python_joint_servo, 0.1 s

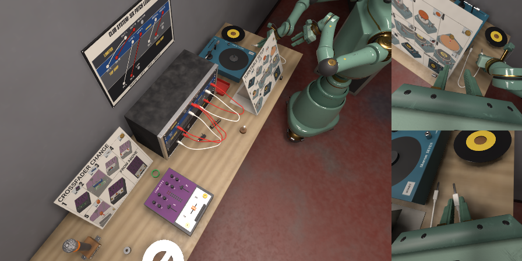R joints 76 16 -94 79 50 -75 101, 629 -53 44, 68 2 -73, 1 -100 -1, 13. L joints 89 32 -79 131 95 -130 137, 462 100 235, 66 1 -75, 0 -100 -1, 36. Torso joints 354. Base. Camera 868 1331 1298, 7 -45 -89, -99 -15 0
right.servo_j([1.329, 0.282, -1.633, 1.387, 0.878, -1.313, 1.770])
right.gripper.move(0.013)
left.servo_j([1.558, 0.559, -1.379, 2.286, 1.660, -2.263, 2.384])
left.gripper.move(0.036)
torso.move(0.354)
base.move(0.000, 0.000, 0.000)

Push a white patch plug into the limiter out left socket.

right.servo_j([1.340, 0.426, -1.652, 1.613, 0.885, -1.391, 1.847])
right.gripper.move(0.000)
left.servo_j([1.514, 0.403, -1.452, 2.191, 1.579, -2.292, 2.474])
